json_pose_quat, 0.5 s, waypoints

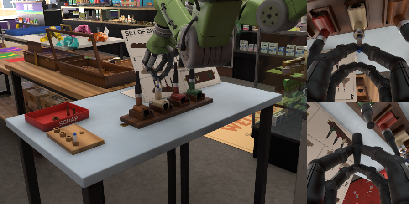R 542 -143 184, 25 24 -94, -70 71 0, 7, tips 19 -12 146, 18 11 146, -18 5 145, -18 -6 146. L 505 -3 140, 36 -7 -93, 21 98 0, 3, tips 18 12 147, 18 -8 147, -18 -6 146, -18 5 146. Base. Camera -317 713 401, 72 -61 -32, -66 -75 -3
{"right": {"position": [0.542, -0.143, 0.184], "rotation": [0.162, -0.375, 0.910, 0.066], "gripper": 0.007, "thumb": [0.019, -0.012, 0.146], "index": [0.018, 0.011, 0.146], "middle": [-0.018, 0.005, 0.145], "ring": [-0.018, -0.006, 0.146]}, "left": {"position": [0.505, -0.003, 0.140], "rotation": [0.184, 0.104, 0.977, -0.018], "gripper": 0.003, "thumb": [0.018, 0.012, 0.147], "index": [0.018, -0.008, 0.147], "middle": [-0.018, -0.006, 0.146], "ring": [-0.018, 0.005, 0.146]}, "base": [0.000, 0.000, 0.000]}

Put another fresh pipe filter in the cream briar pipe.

{"right": {"rotation": [0.162, -0.375, 0.910, 0.065], "gripper": 0.000, "thumb": [0.019, 0.003, 0.138], "index": [0.017, -0.013, 0.134], "middle": [-0.018, -0.017, 0.133], "ring": [-0.018, 0.016, 0.134]}, "left": {"position": [0.504, -0.003, 0.131], "rotation": [0.184, 0.103, 0.977, -0.018], "gripper": 0.000, "thumb": [0.018, 0.000, 0.142], "index": [0.016, 0.010, 0.139], "middle": [-0.018, 0.008, 0.139], "ring": [-0.018, -0.009, 0.138]}}
